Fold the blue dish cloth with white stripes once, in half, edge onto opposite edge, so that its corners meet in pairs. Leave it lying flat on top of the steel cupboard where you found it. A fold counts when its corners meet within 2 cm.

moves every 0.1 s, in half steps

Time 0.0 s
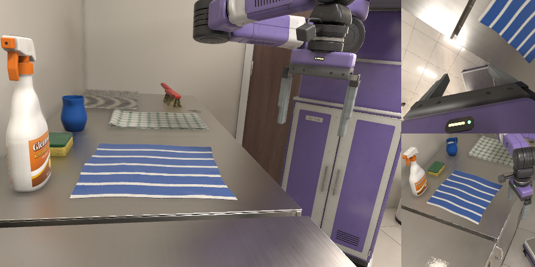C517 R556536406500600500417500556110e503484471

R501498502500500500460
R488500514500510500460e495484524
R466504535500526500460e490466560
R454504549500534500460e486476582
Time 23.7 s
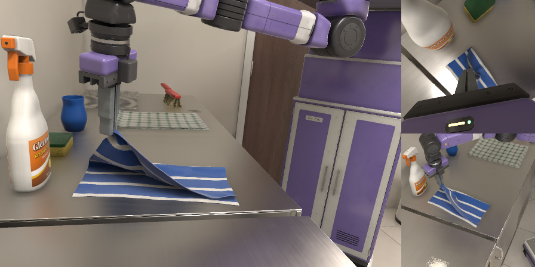C517 R456542395493598516527486595002e510475453

R504494502499500498500
hold
R501498502500500500500
R500498500
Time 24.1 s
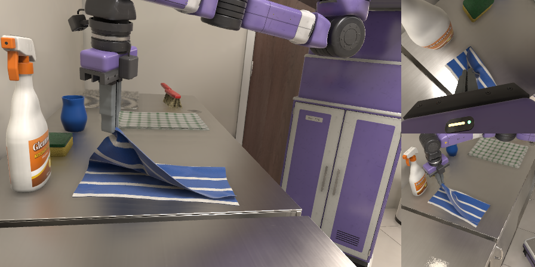C517 R457542395494599516527486595002e510475454

hold
hold
hold
hold
R493510500501500502500
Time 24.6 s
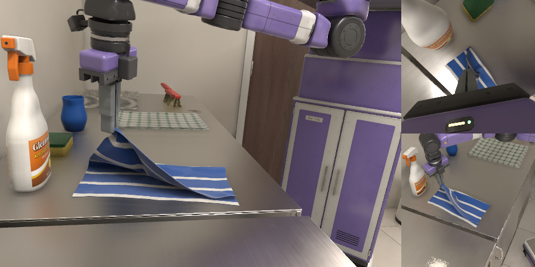C517 R456542395494598516527486595002e510475453

R484524502501500504500
R482532499501500504500
R482530496501500504500
R484530489502500506500
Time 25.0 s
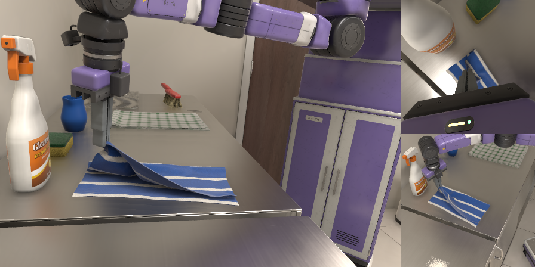C517 R452549394491598517527486595002e512480449

R486526488502500506500
R492514493
hold
R500496500
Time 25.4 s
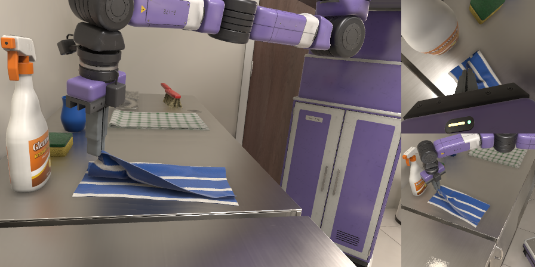C517 R450553393489598518528486595002e514483445

hold
hold
hold
hold
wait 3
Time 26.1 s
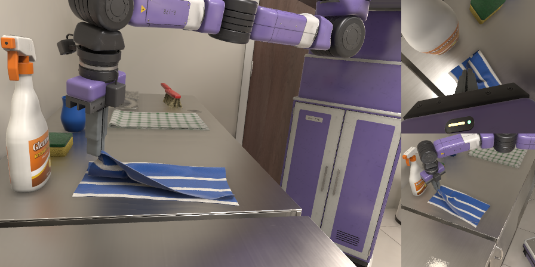C517 R450553392489598518528486595002e514483444

R494508492500500503500
R488518484499500508500
R489524478500500510500
R489524478500500510500
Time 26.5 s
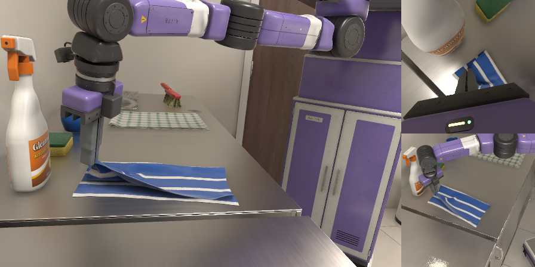C517 R448557389484597517528488595002e518486439

R495524476500498510500
R498522477499498508500e545528447
R501524477499500508500e542528452
R506522478502500509500e512514489
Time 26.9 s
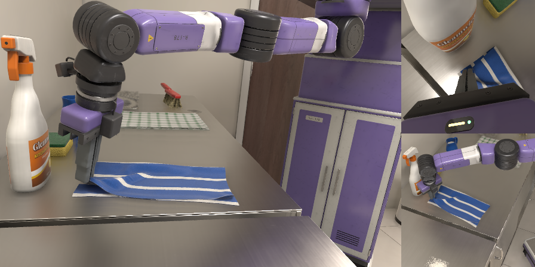C517 R447563384478596517528490595002e525491429

R502512489
R502502496e500500500
Re498498507
hold
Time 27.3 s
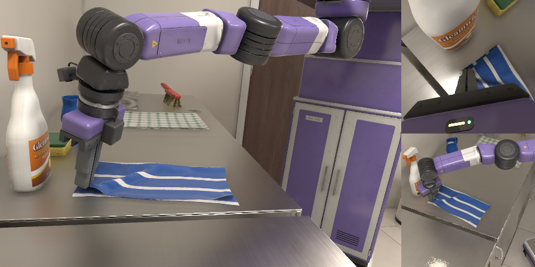C517 R448565382476596517528490595002e525492430

hold
R503494500500500500534
hold
hold
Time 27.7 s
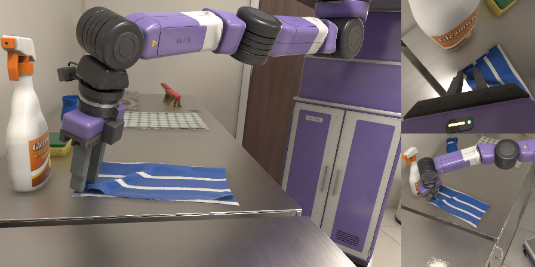C517 R448564382476596517528490595036e525492430

hold
R498498501497500500500e488494511
R494498499490498500500e454474552
R496496501483496497500
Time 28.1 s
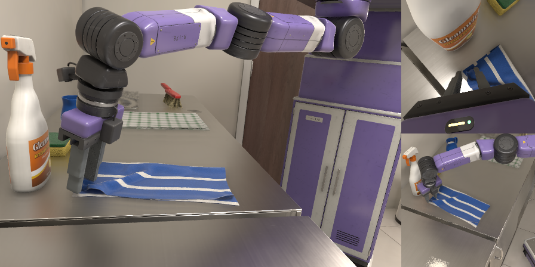C517 R447564382476596513527494596036e521489435

R500496503479496495500
R501498494475496493500
R498500487471494491500
R495498479470496487500
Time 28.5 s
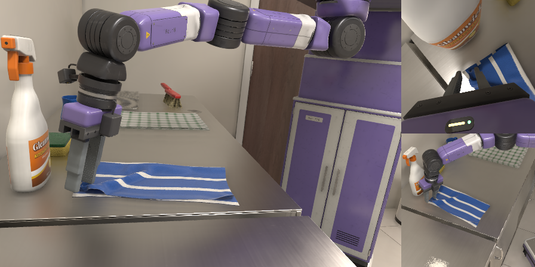C517 R446565380482598493524511596036e511485451

R495496476474498485500
R494498475484498489500
R495502476
R500504483
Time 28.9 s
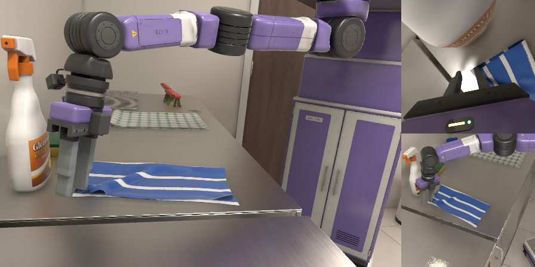C517 R445565375489598483524519595036e513489446

R500504493
hold
R500500500
R501498502
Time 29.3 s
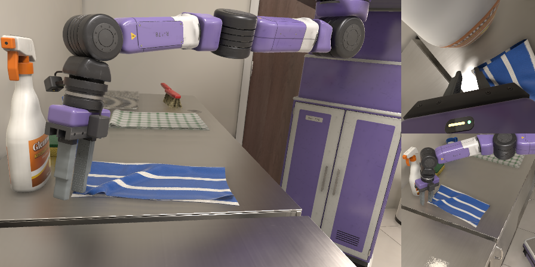C517 R445566374489598484524519595036e515491443

hold
hold
hold
hold
R500496500
